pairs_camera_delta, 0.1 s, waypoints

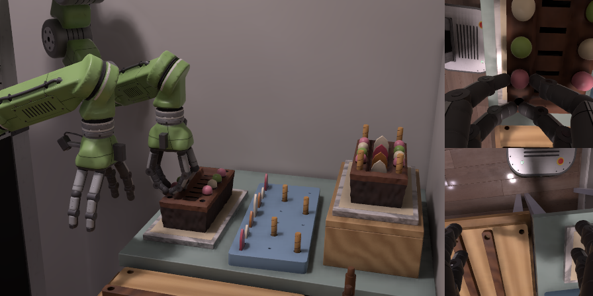R -231 115 1127, 0 95 32, 36 -30 89, 126, tips 18 -74 147, 18 74 147, -18 74 147, -18 -74 147. L -110 85 1273, 0 95 32, 96 8 -26, 20, tips 18 19 147, 18 -17 147, -18 -9 144, -18 7 144. Base. Camera 587, 0 -95 -32

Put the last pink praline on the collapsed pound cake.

R: position x=+0 y=+0 z=+0 rotation rx=+0.0 ry=+0.0 rz=+0.0 | L: position x=+0 y=+0 z=+0 rotation rx=-0.1 ry=+0.0 rz=+0.0 grip=+5 thumb thumb_x=+0 thumb_y=+3 thumb_z=+0 index index_x=+0 index_y=-3 index_z=+0 middle middle_x=+0 middle_y=-4 middle_z=+0 ring ring_x=+0 ring_y=+4 ring_z=+0 | base forward=+0 left=+0 turn_left=+0.0
